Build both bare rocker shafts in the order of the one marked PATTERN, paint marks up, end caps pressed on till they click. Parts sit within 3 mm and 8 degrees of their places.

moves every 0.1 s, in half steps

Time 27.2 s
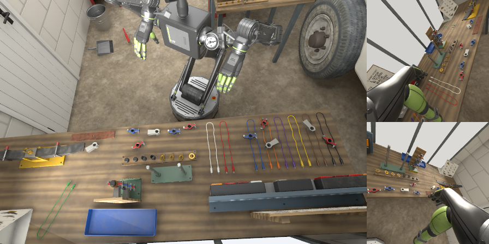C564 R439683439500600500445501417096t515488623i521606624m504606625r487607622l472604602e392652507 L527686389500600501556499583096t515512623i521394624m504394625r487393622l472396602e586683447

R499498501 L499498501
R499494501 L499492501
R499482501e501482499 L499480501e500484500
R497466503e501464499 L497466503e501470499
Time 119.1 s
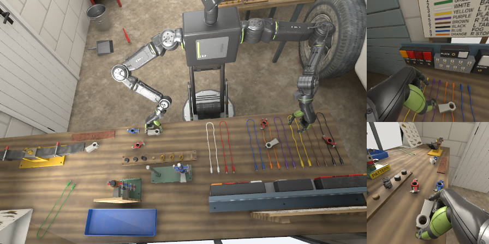C564 R422785368501586449400500498056t515501625i515601625m507543574r490540566l479539559e390711429 L612737348464589472439500579024t515480624i515426625m507457574r490459565l479460559e648690451

Rt500504500
hold
Rt500507500i500492502m500500499r500500499
Rt500515500i500484503m500500497r500500497l500500497
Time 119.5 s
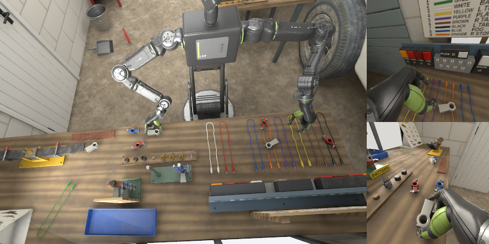C564 R422785368501586449400500498049t515506625i515598626m507543574r490540566l479539559e390711429 L612737348464589472439500579024t515480624i515426625m507457574r490459565l479460559e648690451

Rt501521499i501479503l501500497
Rm500500497r500500497
Rt501521498i501482501m500500497r500500497l501501498
Rm500500497l500500498
Rm500500497r500500497l500500498
Ri500484501m500500497r500500497l500500498
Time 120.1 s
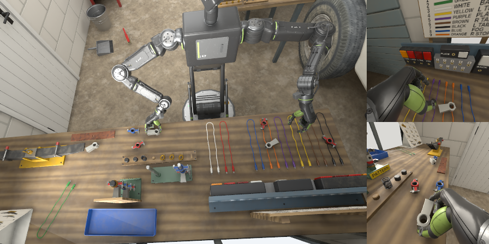C564 R422785368501586449400500498046t515508625i516593627m507543568r490540561l479540555e390711429 L612737348464589472439500579024t515480624i515426625m507457574r490459565l479460559e648690451

hold
Rm500500497r500501497l500501498
R499496501
R499484501
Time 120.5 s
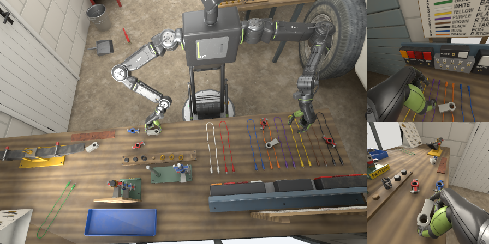C564 R422784368501586449400500498046t515508625i515594626m507543565r491541557l479541552e390711429 L612737348464589472439500579024t515480624i515426625m507457574r490459565l479460559e648690451

R501468499500496500500m500501498r499501499l500501499
R506450491500486500500
R510432482500478500500
R515422467500470500500m500501499r500501499
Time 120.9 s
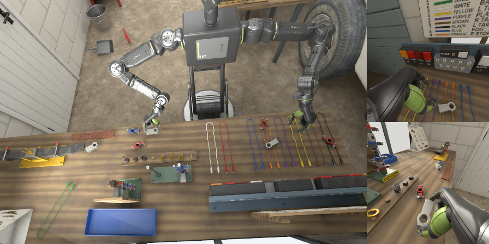C564 R424772365508586449401500485046t515508625i515594626m507544563r490542557l478541551e387706432 L612737348464589472439500579024t515480624i515426625m507457574r490459565l479460559e648690451

R521420459500466500500
R525424452500464500500
R529428447500464500500
R531434446500464500500
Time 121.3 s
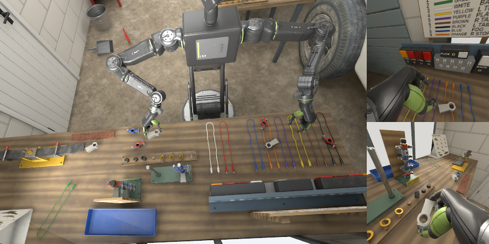C564 R430756354521586454409500459047t515508625i515594626m507545562r490542556l478541551e386700434 L612737348464589472439500579024t515480624i515426625m507457574r490459565l479460559e648690451

R532440445499464499500
R533446443499464499500
R533448440500464500500e508484474
R535450439499464501500
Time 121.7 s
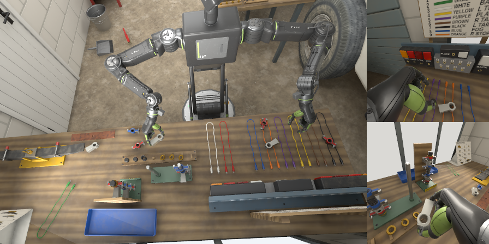C564 R438745341533586461423500436047t515508625i515594626m507545562r490542556l478541551e387697431 L612737348464589472439500579024t515480624i515426625m507457574r490459565l479460559e648691451

R536452440497464500500
R535456442499464499500
R533458443500464500500
R533460443500464500500
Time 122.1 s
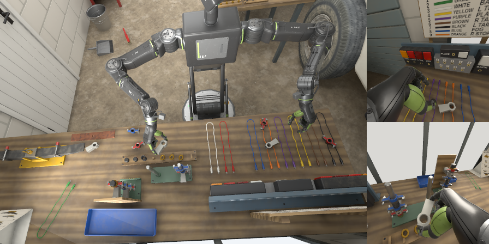C564 R447736328543586472444500417047t515508625i515594626m507545562r490542556l478541551e390695423 L612737348464589472439500579024t515480624i515426625m507457574r490459565l479460559e648691451

R532464445500464500500
R531464446500464500500
R531464449499466499500
R531464452497466500500e531486457
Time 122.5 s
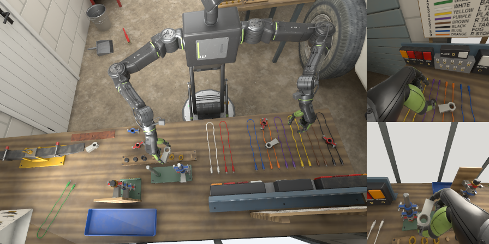C564 R454729316549586484468501405047t515508625i515594626m507545562r490542556l478541551e396693414 L612737348464589472439500579024t515480624i515426625m507457574r490459565l479460559e648691451

R528468455499464501500
R525468455500464500500
R525470457500466500500
R522470463499468501500
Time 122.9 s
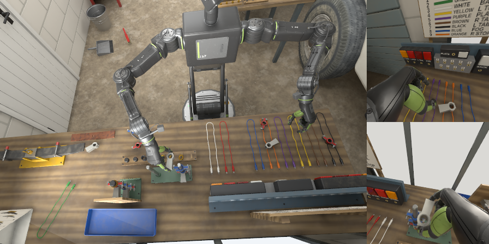C564 R460722306552586498494501400047t515508625i515594626m507545562r490542556l478541551e405691403 L612737348464589472439500579024t515480624i515426625m507457574r490459565l479460559e648690451

R517474472499472501500
R510484487499484499500
hold
R497498503
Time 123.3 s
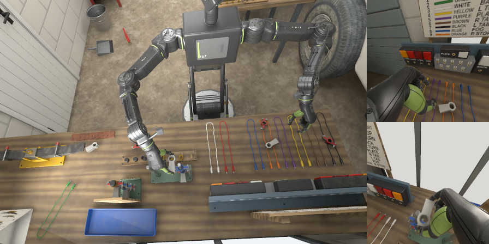C564 R462720303552585503505500400047t515508625i515594626m507545562r490542556l478541551e411691398 L612737348464589472439500579024t515480624i515426625m507457574r490459565l479460559e648690451

R497496503499500501500
hold
R503498500
R521498487
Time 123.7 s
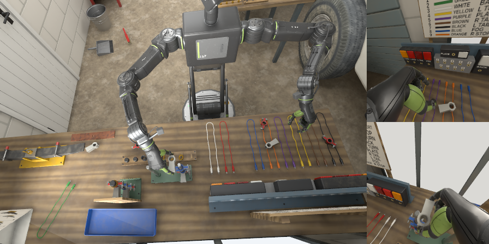C564 R463720303551586502505500400047t515508625i515594626m507545562r490542556l478541551e411691398 L612737348464589472439500579024t515480624i515426625m507457574r490459565l479460559e648690451

R538498476500498500500
R537500477
R525502486
R511504494
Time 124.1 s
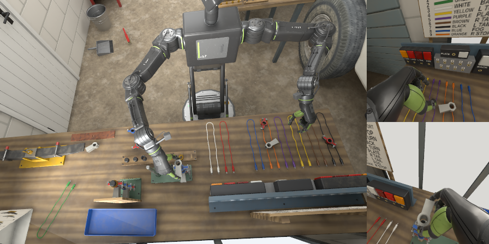C564 R470720298551586503506500400047t515508625i515594626m507545562r490542556l478541551e418691393 L612737348464589472439500579024t515480624i515426625m507457574r490459565l479460559e648690451

R500506500
R496508504
R497510503
R497514503
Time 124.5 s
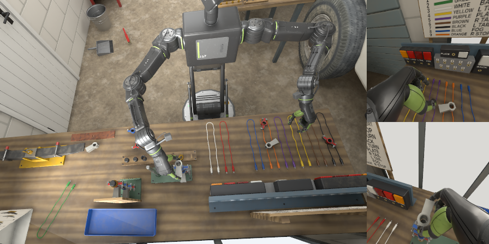C564 R470723298551586503506500400047t515508625i515594626m507545562r490542556l478541551e418692393 L612737348464589472439500579024t515480624i515426625m507457574r490459565l479460559e648690451

R500522503
R500550503
R499570501e503530500
R497562503e501524501
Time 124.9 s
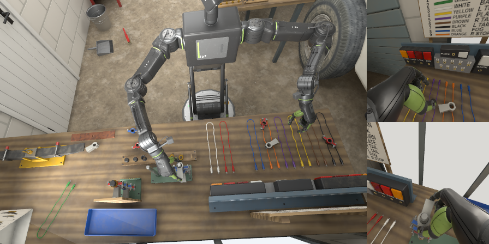C564 R470735298551586503506500400047t514508624i515594626m507545562r490542556l478541551e418697393 L612737348464589472439500579024t515480624i515426625m507457574r490459565l479460559e648690451

R497538503t502515499i500487501
R500516503t500505500i500496501
R500506503t500499500i500501500
Rt499497500i500503500
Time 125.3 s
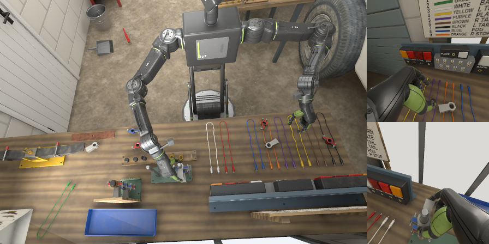C564 R470739298551586503506500400049t514506624i515596626m507545562r490542556l478541551e418699393 L612737348464589472439500579024t515480624i515426625m507457574r490459565l479460559e648690451

Rt500496500i500503500
hold
hold
R494488503t500491500i500504499m500499502r500499502l500499502 L497516500500510500500t500505500i500495500
R487474504t501490500i501506498m500498507r500499504 L499534499499522499500
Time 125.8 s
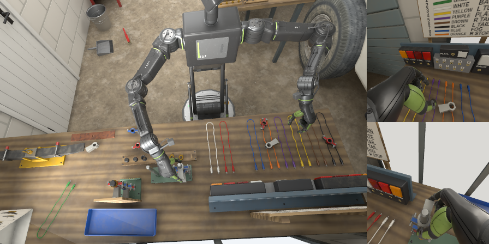C564 R470738298551586503506500400056t514501625i515599626m507545563r490542557l478541552e418699393 L612739348463589474441500581025t515481624i515425625m507457574r490459565l479460559e648691451

R473464502i501507498m500499508l500498505 L500538497499530499500
R458462503t500503500i500497500m500500509r500499508l501498507 L500534497500534500500
R441462515500508500500t500505500 L499526496500536500500
R431464530501518501500i500494501 L500520497500536500500
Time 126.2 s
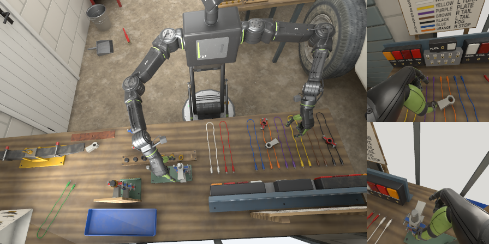C564 R461731299551586502503500400058t515498625i515599625m507544573r490540565l479539559e414696396 L612747347457589484464499593031t514485624i515421625m507457574r490459565l479460559e648692450

R427474554500524503500 L500514500499536499500
R429484573500530503500t500507501i500490502m500500499r500500499l500501499e419482577 L499512501499536499500
R433500585500532503500t500503500i500497500m500499500r500499500l500501500e424484583 L499512501499536499500
R440512590503532503500t500510501i500491501m500500498r500500498l500501498e436490585 L500512500499536499500
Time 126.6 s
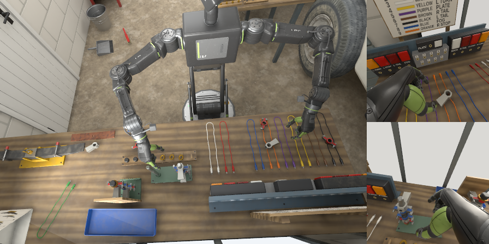C564 R446728313548587491481500402050t515503625i515591627m507544573r490540565l479539559e397692412 L612751347455589496490500600031t514485624i515421625m507457574r490459565l479460559e647693447

R444522588503532503500t501516500i501486500m500500497r500500497l501500497e446496587 L501514499500536500500
R447528585503532503500t500495499i500504499m500500501r500500501l500499501 L500516500500538500500
R451530578501530501500l500500502 L499516501499538499500e490508468
R453530571500528503500r500500502l500500502 L500514500499536499500
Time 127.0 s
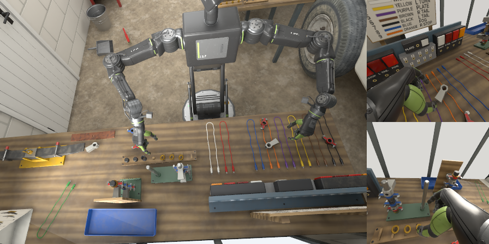C564 R433734331543588480458500409048t515504625i515591626m507543573r490540565l479539559e386692431 L612755347455589509519500598031t514485624i515421625m507457574r490459565l479460559e645695440

R462524555501522504500 L501514501500536500500
R472516537501516501500 L500516503500534500500
R486508517 L499510501499520499500
R496502507
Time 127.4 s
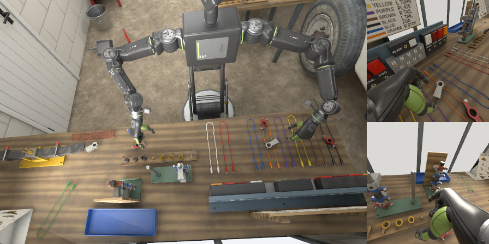C564 R427738339539589475447500415055t515499624i515595625m507543574r490540566l479539559e383693440 L612758348458589518540500592031t514485624i515421625m507457574r490459565l479460559e642698433

R499498504501500501500 L500498503500502500500
hold
hold
hold
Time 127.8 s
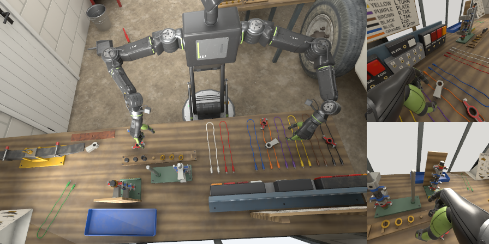C564 R427738339538589476447500415055t515499624i515595625m507543574r490540566l479539559e383693440 L612758348458589518541500591031t514485624i515421625m507457574r490459565l479460559e642698433

B500506500
B500515501
B499526502
B499536502
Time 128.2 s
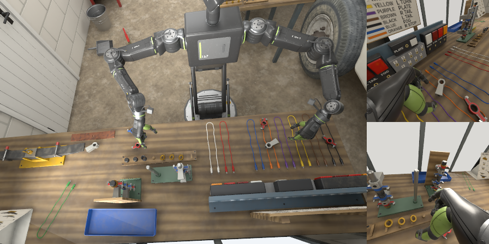C564 R432739339539589476447500415055t515499624i515595625m507543574r490540566l479539559e390693439 L617757348459589518541500591031t514485624i515421625m507457574r490459565l479460559e648698434

L511502503 B499544502
B499551503
B499555504
B499557503
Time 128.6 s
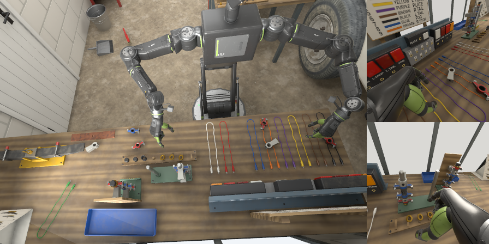C564 R456738340538589476448500415055t515499624i515595625m507543574r490540566l479539559e411693439 L642758350458589518540500592031t514485624i515421625m507457574r490459565l479460559e670698436

B499559503
B499557503
B499554504
B499548503
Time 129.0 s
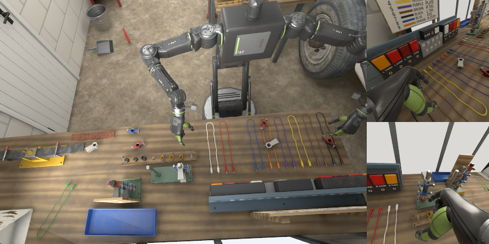C564 R483738340539589477449500414055t515499624i515595625m507543574r490540566l479539559e437693440 L668758353458589518539500592031t514485624i515421625m507457574r490459565l479460559e696698439

B499540502
B499532502
B500521501
B500511501
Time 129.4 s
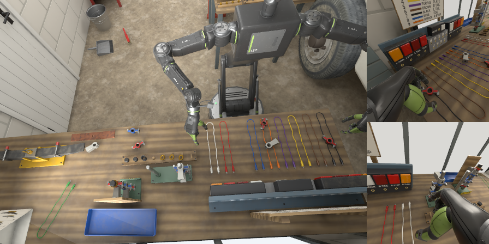C564 R498738341539589477449500414055t515499624i515595625m507543574r490540566l479539559e451693440 L683758355458589517539501592031t514485624i515421625m507457574r490459565l479460559e710698441

hold
hold
hold
hold
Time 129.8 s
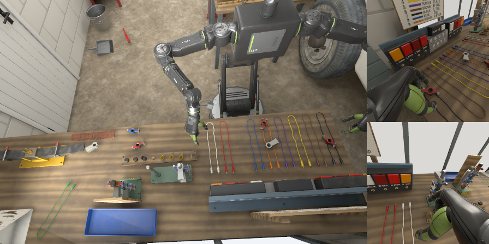C564 R498738341539589477449500414055t515499624i515595625m507543574r490540566l479539559e452693440 L683758355458589517539500592031t514485624i515421625m507457574r490459565l479460559e711698441

hold
hold
hold
hold
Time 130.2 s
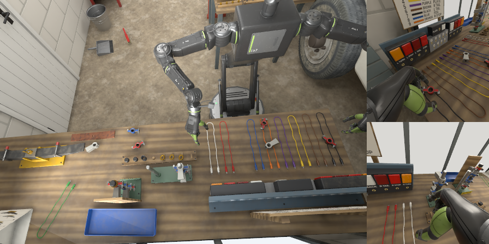C564 R499738341539589477449500414055t515499624i515595625m507543574r490540566l479539559e452693440 L684758355458589517538500592031t514485624i515421625m507457574r490459565l479460559e711698441

L497500500
L497518492
L497538480500502500500
L497556469500504500500
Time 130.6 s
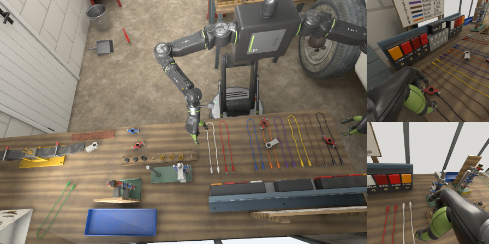C564 R499738341539589477449500414055t515499624i515595625m507543574r490540566l479539559e452693440 L683762352458589518539500592031t514485624i515421625m507457574r490459565l479460559e709701437

L495566462
L495558468501502499500
L496540479
L497520492
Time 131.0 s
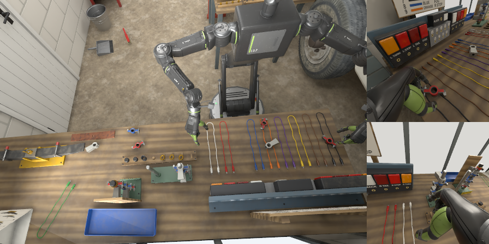C564 R499738341539589477449500414055t515499624i515595625m507543574r490540566l479539559e452693440 L682775345458589519541499591031t514485624i515421625m507457574r490459565l479460559e702708427

L500504500499500499500
hold
hold
hold
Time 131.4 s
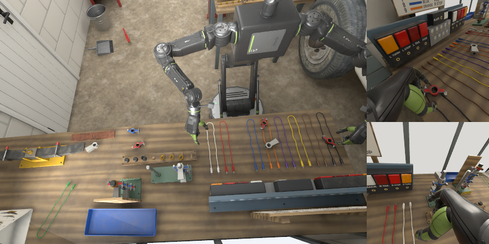C564 R499738341539589477449500414055t515499624i515595625m507543574r490540566l479539559e452693440 L682776345459589519541500591031t514485624i515421625m507457574r490459565l479460559e702709426

hold
L500498500
hold
hold
hold
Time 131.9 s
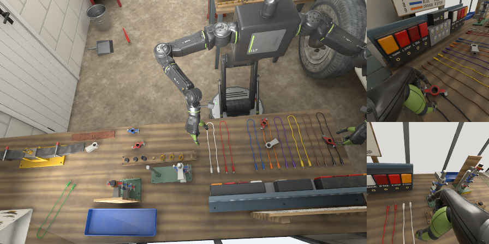C564 R499738341539589477449500414055t515499624i515595625m507543574r490540566l479539559e452693440 L682776345459589519541500591031t514485624i515421625m507457574r490459565l479460559e701709426

L487502499500502500500t501497500i500502500
L476508496t501491500i501507500m500500499r500500499l500500499
L474518495499504501500t500497500i500502500m499500500r500500501l500501500
L482528496t501492499i501508499m500500499r500500499l500500499
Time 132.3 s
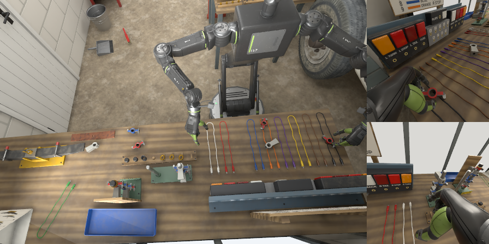C564 R498738341539589477449500414055t515499624i515595625m507543574r490540566l479539559e452693440 L679778344459589519543500590023t515479624i516426625m506457574r490459565l479461559e700711424

L490534499t500502500i499500500m500500501r500500501l500500501
L497532503t500497501i500503501
L500522503i499502501e489506489
L501512501t500496500e491500489
